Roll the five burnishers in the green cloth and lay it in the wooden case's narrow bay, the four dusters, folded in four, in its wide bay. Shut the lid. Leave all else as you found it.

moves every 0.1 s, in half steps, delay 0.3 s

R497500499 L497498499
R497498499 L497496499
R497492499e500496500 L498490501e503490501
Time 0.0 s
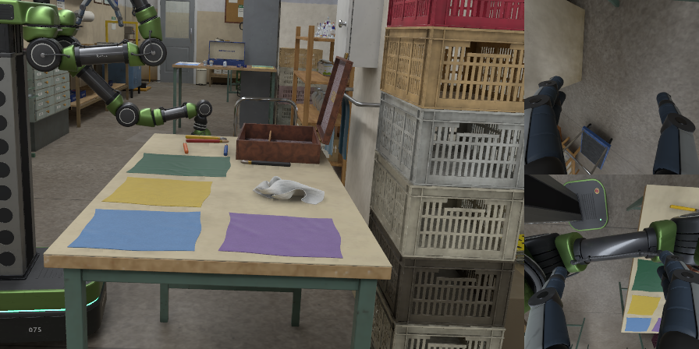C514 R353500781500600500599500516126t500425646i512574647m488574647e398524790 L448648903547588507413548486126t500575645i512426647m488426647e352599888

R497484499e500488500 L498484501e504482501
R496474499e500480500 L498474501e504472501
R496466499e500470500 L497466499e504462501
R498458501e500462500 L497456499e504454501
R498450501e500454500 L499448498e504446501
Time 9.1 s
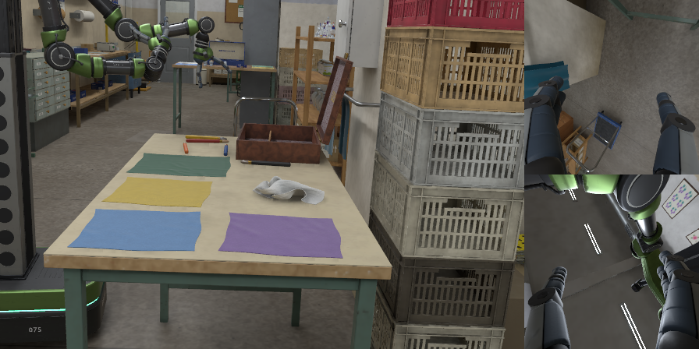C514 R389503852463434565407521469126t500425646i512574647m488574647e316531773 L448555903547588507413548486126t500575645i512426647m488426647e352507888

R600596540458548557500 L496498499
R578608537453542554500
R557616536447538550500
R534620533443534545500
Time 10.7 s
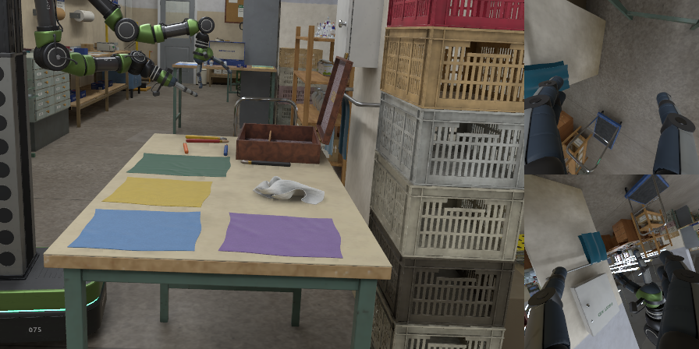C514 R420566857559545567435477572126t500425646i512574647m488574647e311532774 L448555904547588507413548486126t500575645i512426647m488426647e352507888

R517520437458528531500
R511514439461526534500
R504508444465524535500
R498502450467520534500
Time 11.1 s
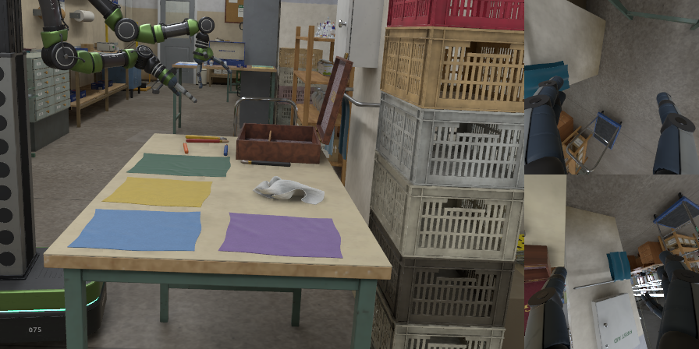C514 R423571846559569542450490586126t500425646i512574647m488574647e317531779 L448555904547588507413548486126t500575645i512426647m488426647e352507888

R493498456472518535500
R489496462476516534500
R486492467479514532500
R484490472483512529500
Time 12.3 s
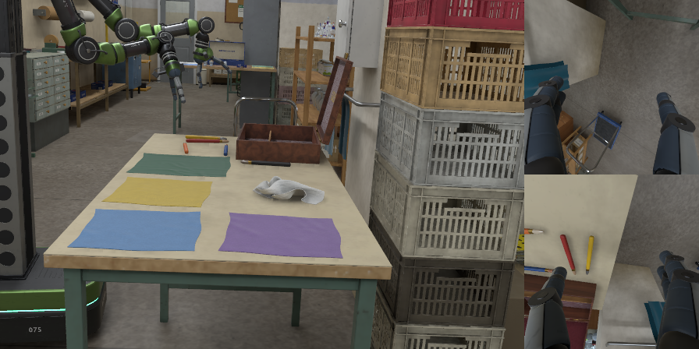C514 R419570829524597504472503596126t500425646i512574647m488574647e333525791 L448555904547588507413548486126t500575645i512426647m488426647e352507888

hold
hold
hold
hold
hold
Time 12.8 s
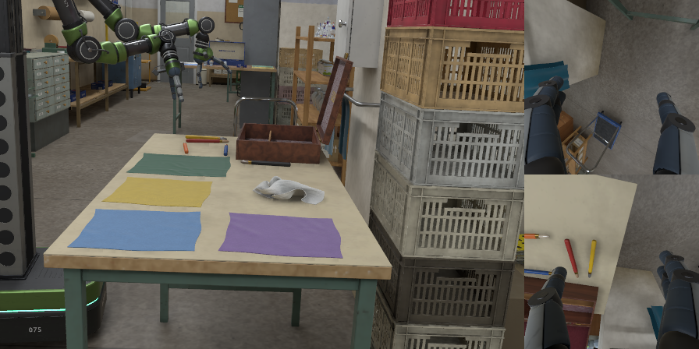C514 R418570829521598502473504596126t500425646i512574647m488574647e334525791 L448555904547588507413548486126t500575645i512426647m488426647e352507888

hold
R497498497
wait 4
L496500499500502500500
L489506499502508499500
L481514500503516497500
L466524501507526496500
L451534500511536496500
L434540499514546497500
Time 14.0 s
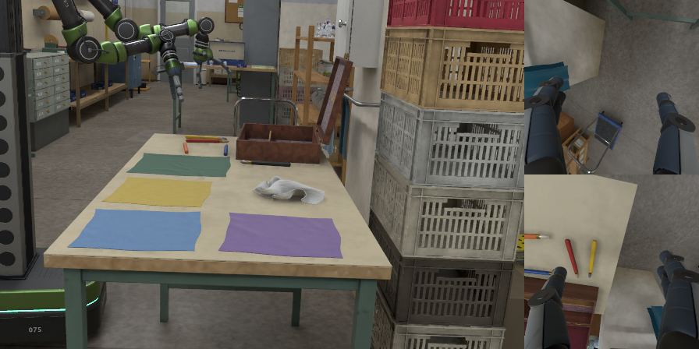C514 R418570829521598502473504596126t500425646i512574647m488574647e334525791 L447556904548588506413548490126t500575645i512426647m488426647e351508888

L415546499516556499500
L397550501520564502500
L377552500521572506500
L359548502523576511500
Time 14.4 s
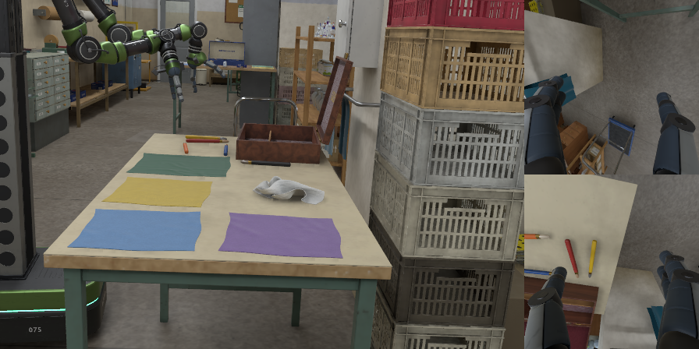C514 R418570829521598502473504596126t500425646i512574647m488574647e334525791 L438562904550586500414550513126t500575645i512426647m488426647e340516887

L340542502525578517500
L328534504526580521500
L319526507528578526500
L313516509527574529500
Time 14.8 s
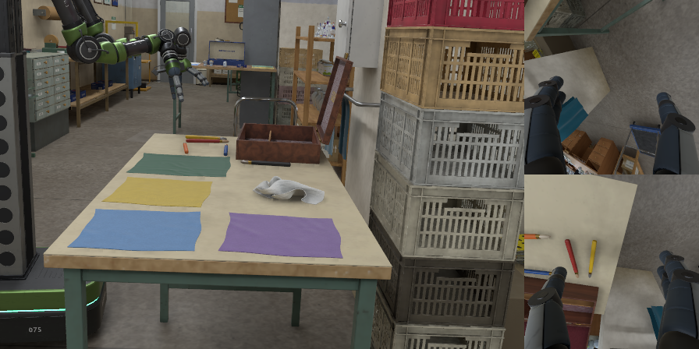C514 R418570829521598502473504596126t500425646i512574647m488574647e334525791 L417571904545589491426542552126t500575645i512426647m488426647e321526884

L316504512526570533500
L323494514524564534500
L338486515522556535500
L355480516520548533500
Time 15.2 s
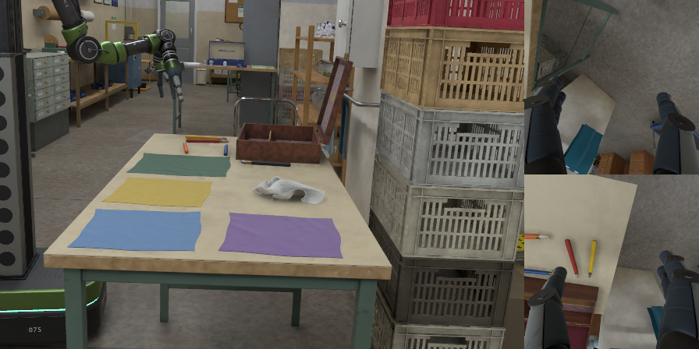C514 R418570829521598502473504596126t500425646i512574647m488574647e334525791 L388574906527596490451523584126t500575645i512426647m488426647e298532880

L378478514517538530500
L406480511512528523500
L435484507510520516500
L463490502
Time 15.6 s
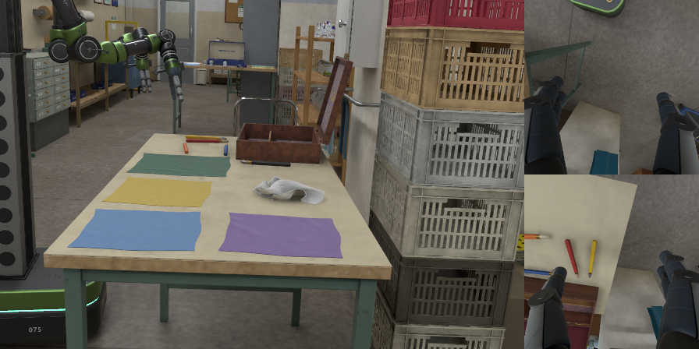C514 R418570829521598502473504596126t500425646i512574647m488574647e334525791 L363572909507600496474506596126t500575645i512426647m488426647e281532876

hold
hold
hold
hold
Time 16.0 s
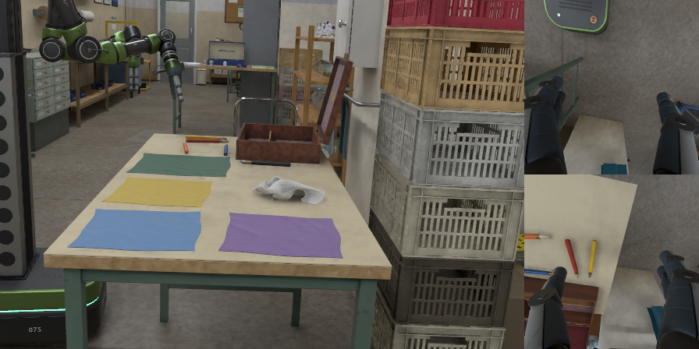C514 R418570829521598502473504596126t500425646i512574647m488574647e334525791 L355570911501600500483500598126t500575645i512426647m488426647e275531875

hold
R497498499
hold
L497498497
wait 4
B503495499
B508488497
R501500496501500502500 B514481495
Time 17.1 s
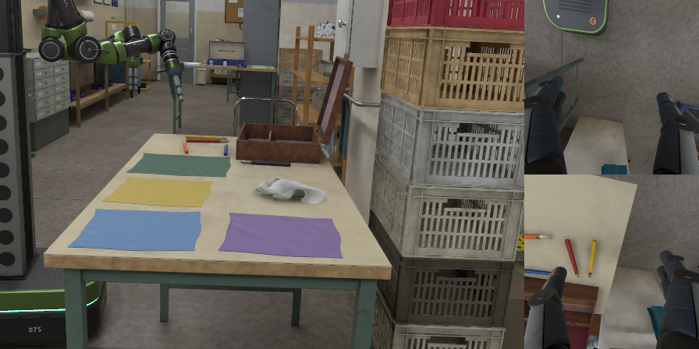C514 R418570829521598502473504596126t500425646i512574647m488574647e334525791 L355570910500600500483500598126t500575645i512426647m488426647e275531875

B518475494
B522468492
B526462491
B530457489
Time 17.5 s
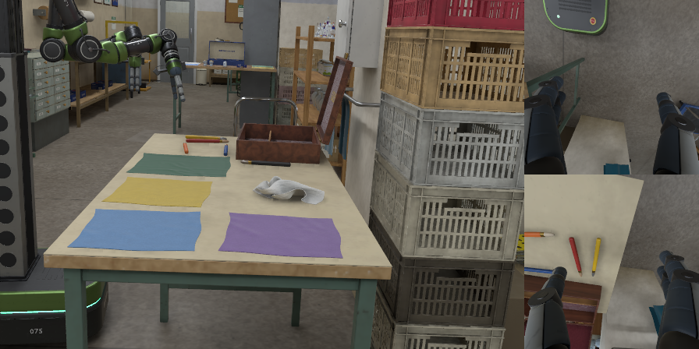C514 R422569823521598501474504597126t500425646i512574647m488574647e340525784 L360570905501600500484500599126t500575645i512426647m488426647e282531869

B533453488
B535449487
B537447487
B539444487
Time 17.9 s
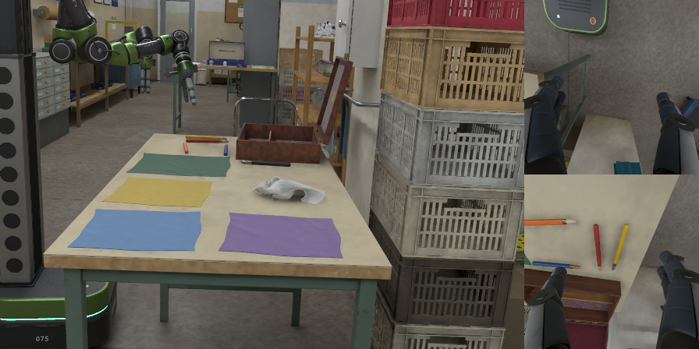C514 R437570802520598501477504597126t500425646i512574647m488574647e355525766 L378570887500600500487500599126t500575645i512426647m488426647e299531852

B539443486
B539443486
B539444486
B538445486
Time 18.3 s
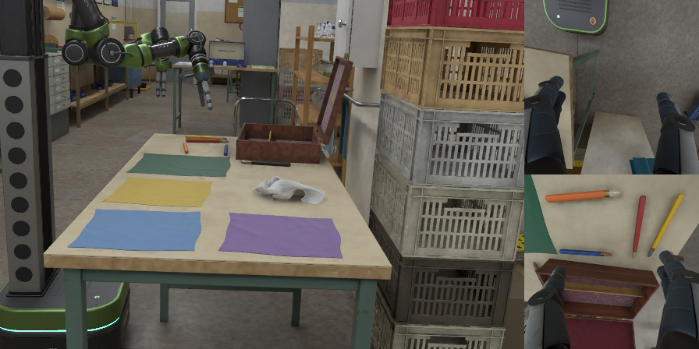C514 R457570775520598500481504598126t500425646i512574647m488574647e372525741 L400570862500600500491500600126t500575645i512426647m488426647e320531830

B536447487
B534451488
B531455489
B528460490
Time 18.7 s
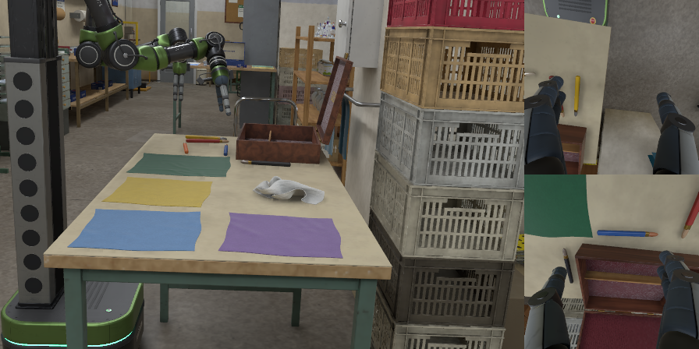C514 R475570745520598500485503599126t500425646i512574647m488574647e389525716 L422570834500600500495500600126t500575645i512426647m488426647e341531806

B524466491
B520472493
B515478494
B510485496
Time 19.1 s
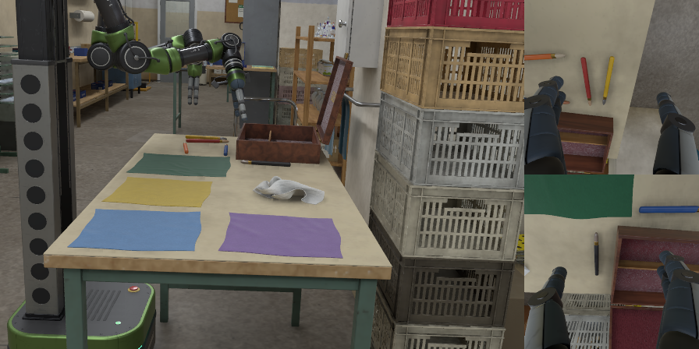C514 R488570722520598499488503599126t500425646i512574647m488574647e401525697 L439570812500600500498500600126t500575645i512426647m488426647e355531789

B505493498
hold
L496500506
hold
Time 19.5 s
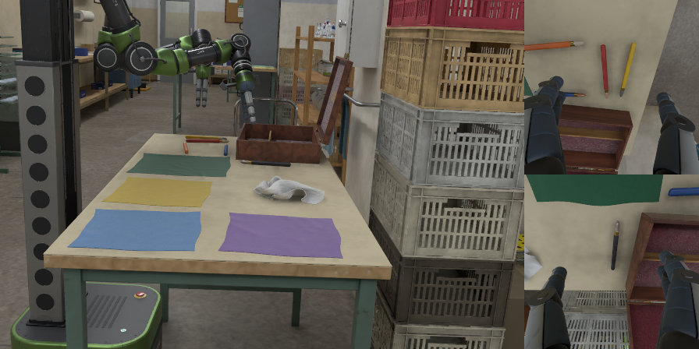C514 R494570711520598499490503599126t500425646i512574647m488574647e405525689 L446570802500600500500500600126t500575645i512426647m488426647e360531782

hold
hold
hold
hold
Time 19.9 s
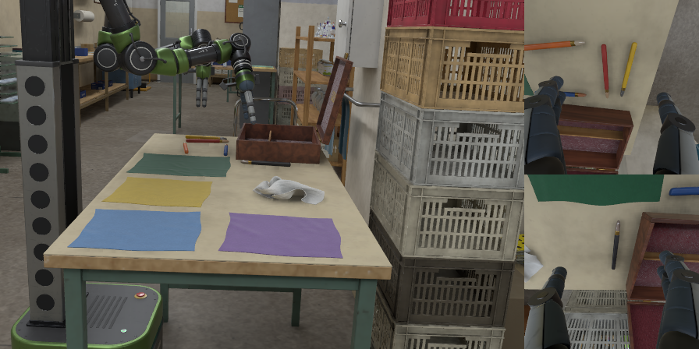C514 R493569712521598498490504599126t500425646i512574647m488574647e405525689 L445570804500600500500500600126t500575645i512426647m488426647e361531782

hold
hold
hold
hold
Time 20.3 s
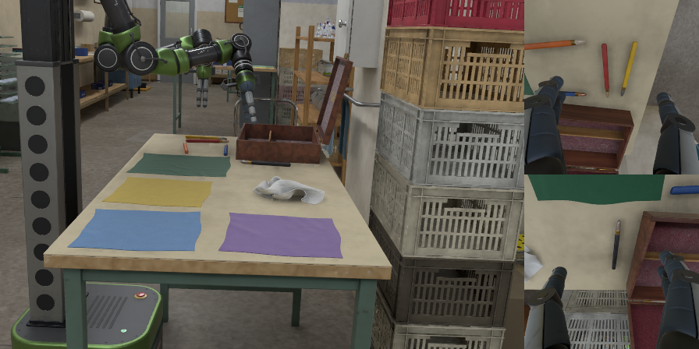C514 R494570711520598499490503599126t500425646i512574647m488574647e405525689 L446570803500600500500500600126t500575645i512426647m488426647e361531782

hold
R499502498t500503500i500497500m500497500 L499502498t500499500i500501500m500501500
R502506499501502502500t500508503i500494502m500494502 L497506499
R504510501t500503500i500497500m500497500 L498510501t500493503i500505502m500505502
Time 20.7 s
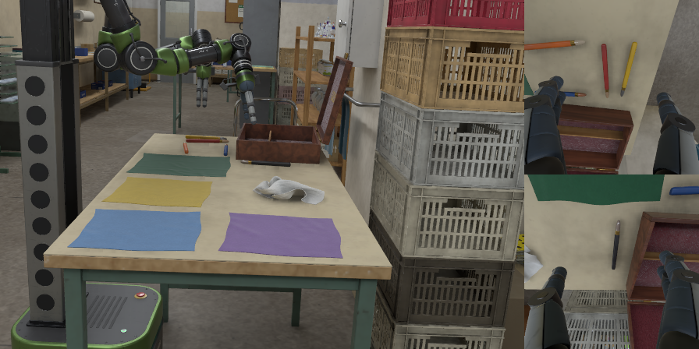C514 R494570712520598498490504599126t500425646i512574647m488574647e405525689 L445570803500600500500500600126t500575645i512426647m488426647e361531782

R507512502501504504500t500503499i500496499m500496499 L498514501t500498500i500502500m500502500
R509514501i500498499m500498499 L501516502t500492502i500506502m500506502
R509516501501504504500t500506499i500497499m500497499 L501516502t500500498i500501499m500501499
R509518501500504506500t500504500i500496500m500496500 L501518502500498500500t500493502i500506502m500506502
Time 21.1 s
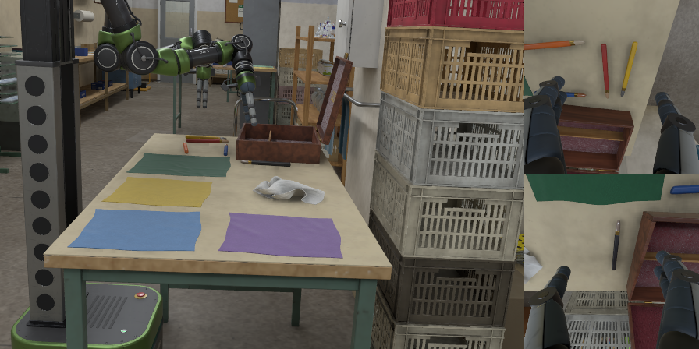C514 R495571712519598499491503600121t500430646i512569647m488569647e406524690 L446571803500600500500500600125t500571647i512429648m488429648e360531782

R509520501500504506500t500505500i500495500m500495500 L501520502t500502499i500499499m500499499
R511522502502504506500t500505500i500495500m500495500 L501522502t500495501i500503501m500503501
R511524502502504506500i500492500m500492500 L501524502t500503498i500499498m500499498
R513524502502506506500t500505500i500495500m500495500 L501524502t500494501i500504501m500504501
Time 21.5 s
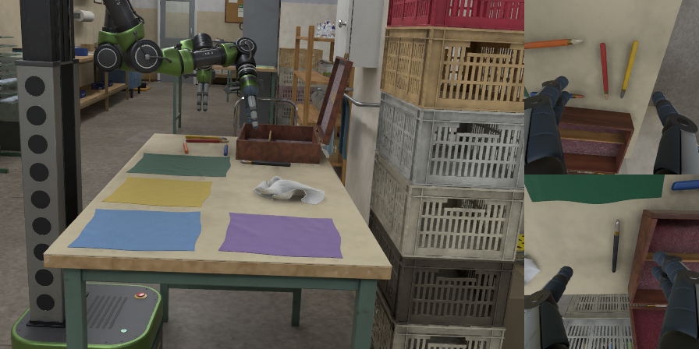C514 R496574712516599498493503600112t500435646i512564647m488564647e410523691 L446574804500600500499500600116t500567647i512433648m488433648e361531782

R513524502500506506500t500505500i500495500m500495500 L499526503t500503499i500499499m500499499
R513526502500506506500t500505500i500495500m500495500 L501526502t500495501i500503501m500503501
R515526501502506506500t500508500i500495500m500495500 L501526502500498500500t500502499i500499499m500499499
R515526501502506506500t500505500i500495500m500495500 L501526504t500494501i500504501m500504501
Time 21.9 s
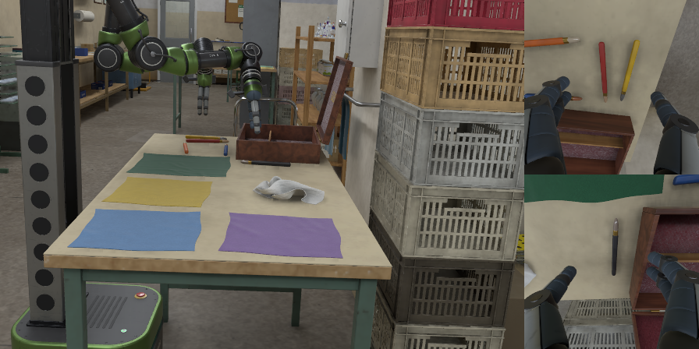C514 R499578713513599499496502600099t500441646i512557647m488557647e414521692 L446578804500600500499500600113t500565647i512435648m488435648e361531781

R515526501502506506500t500508500i500495500m500495500 L501526504t500502499i500500499m500500499
R514526504500504506500t500505500i500495500m500495500 L501526504t500494501i500504501m500504501
R514524504500504506500t500505500i500492500m500492500 L501524502t500503499i500499499m500499499
R511524502500504506500t500505500i500495500m500495500 L499524503t500494501i500504501m500504501
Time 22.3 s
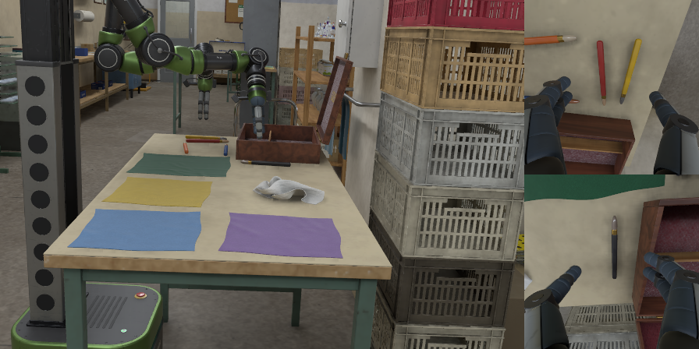C514 R501583713509600499499501600086t500448646i512552647m488552647e419518694 L447583805500600500498500600110t500563647i512436648m488436648e361531781

R513522502502506506500t500505500i500492500m500492500 L501524502502498499500t500503499i500499499m500499499
R511522501502506506500t500505500i500495500m500495500 L501524502t500493501i500504501m500504501
R511522501502506506500t500505500i500492500m500492500 L501522502t500503499i500499499m500499499
R511520501t500505500i500495500m500495500 L501520502t500496500i500503500m500503500
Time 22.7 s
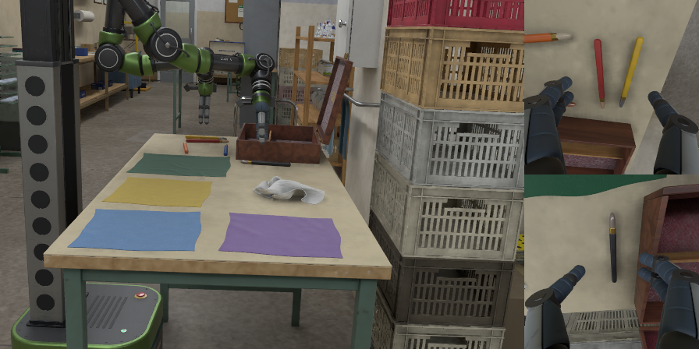C514 R504587714506600499502501600073t500455646i512545647m488545647e424513696 L447587806500600500498500600106t500561647i512438648m488438648e361531781

R509518501501504504500t500508500i500495500m500495500 L501518502t500487501i500511501m500511501
R507516502501504504500t500505500i500495500m500495500 L501516502t500500499i500500499m500500499
R507512502501504504500t500508500i500495500m500495500 L498514501t500492500i500507500m500507500
R504510501t500505500i500495500m500495500 L498510501t500508498i500495498m500495498
